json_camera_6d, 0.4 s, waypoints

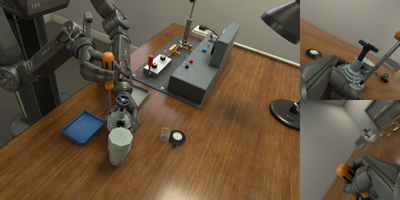R -92 -70 538, 91 39 -13, -36 59 -72, 26, tips 13 18 104, 20 56 105, 7 57 105, -8 34 51, -18 33 47. L -94 73 646, -43 77 -47, -90 -36 23, 71, tips 14 1 105, 17 -86 105, 2 -78 106, -11 -77 103, -23 -77 90. Camera 566, 12 -73 -67
{"right": {"position": [-0.092, -0.070, 0.538], "rotation": [0.207, -0.706, -0.677, -0.361, 0.588, -0.724], "gripper": 0.026, "thumb": [0.013, 0.018, 0.104], "index": [0.020, 0.056, 0.105], "middle": [0.007, 0.057, 0.105], "ring": [-0.008, 0.034, 0.051], "little": [-0.018, 0.033, 0.047]}, "left": {"position": [-0.094, 0.073, 0.646], "rotation": [-0.011, -0.523, -0.852, -0.903, -0.361, 0.233], "gripper": 0.071, "thumb": [0.014, 0.001, 0.105], "index": [0.017, -0.086, 0.105], "middle": [0.002, -0.078, 0.106], "ring": [-0.011, -0.077, 0.103], "little": [-0.023, -0.077, 0.090]}}

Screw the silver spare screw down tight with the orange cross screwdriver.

{"right": {"position": [-0.090, -0.072, 0.542], "rotation": [0.216, -0.739, -0.638, 0.006, 0.654, -0.756], "gripper": 0.023, "thumb": [0.013, 0.021, 0.105], "index": [0.020, 0.057, 0.105], "middle": [0.007, 0.057, 0.105], "ring": [-0.008, 0.034, 0.055], "little": [-0.018, 0.033, 0.049]}, "left": {"position": [-0.094, 0.073, 0.647], "rotation": [-0.010, -0.521, -0.854, -0.903, -0.362, 0.232], "gripper": 0.055, "thumb": [0.013, -0.019, 0.106], "index": [0.016, -0.078, 0.107], "middle": [0.003, -0.065, 0.105], "ring": [-0.010, -0.076, 0.103], "little": [-0.023, -0.077, 0.090]}}
